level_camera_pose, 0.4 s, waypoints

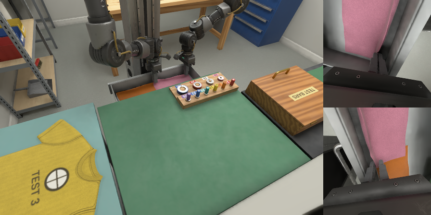R -23 661 771, 7 99 -14, 41 -16 -90, 12. L 170 674 860, 7 99 -15, -41 16 90, 2. Base. Camera 1406, 2 76 65, 100 -2 0
R494665443507599486541484410012 L543669465507599485459516590002 B500500500

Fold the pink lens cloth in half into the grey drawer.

R495665442507599486541484410017 L543669465507599485459516590017
